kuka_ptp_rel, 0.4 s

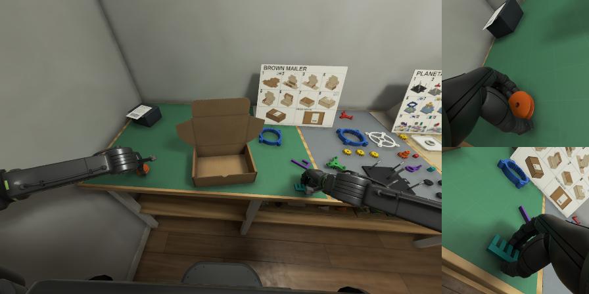R joints 69 84 -98 133 28 -56 77, 415 -308 13, 3 0 -100, 100 -9 3, 29, tips 12 14 104, 18 54 105, 4 57 105, -10 56 102, -23 58 92. L joints 77 73 -101 121 33 -72 97, 472 344 13, 3 2 -100, -84 -54 -3, 46, tips 13 -6 104, 18 -64 105, 3 -65 105, -10 -69 102, -23 -70 92. Torso joints 655. Base. Head 2 47. Camera 129 3 525, 68 2 -73, 4 -100 0

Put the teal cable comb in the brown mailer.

R: PTP_REL {A1 0.31, A2 0.36, A3 0.26, A4 0.33, A5 0.60, A6 -0.14, A7 -0.43}
R: GRIP(11.2)
R: SET_thumb({thumb_x -0.1, thumb_y -2.7, thumb_z 0.3})
R: SET_index({index_x -0.4, index_y 0.4, index_z 0.4})
R: SET_middle({middle_x 0.0, middle_y -5.0, middle_z 0.5})
R: SET_ring({ring_x -0.1, ring_y -1.9, ring_z -0.2})
R: SET_little({little_x -0.2, little_y -6.1, little_z 0.0})
L: PTP_REL {A1 2.14, A2 1.21, A3 1.56, A4 1.91, A5 2.77, A6 -2.13, A7 -2.11}
L: GRIP(37.7)
L: SET_thumb({thumb_x 0.3, thumb_y 3.6, thumb_z 0.0})
L: SET_index({index_x 0.0, index_y 6.2, index_z 0.0})
L: SET_middle({middle_x 0.0, middle_y 6.2, middle_z 0.0})
L: SET_ring({ring_x 0.0, ring_y 6.1, ring_z 0.0})
L: SET_little({little_x 0.0, little_y 6.7, little_z -0.1})
